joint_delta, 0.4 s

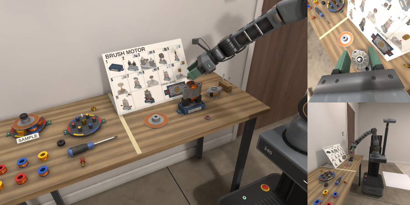R joints 71 9 121 77 32 75, 304 -415 194, 68 -38 -63, -49 -87 -1, 48. Torso joints 433. Base. Camera 777 345 634, -29 -78 -56, -92 39 -6

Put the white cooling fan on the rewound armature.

R501512509532497461498 B500500500
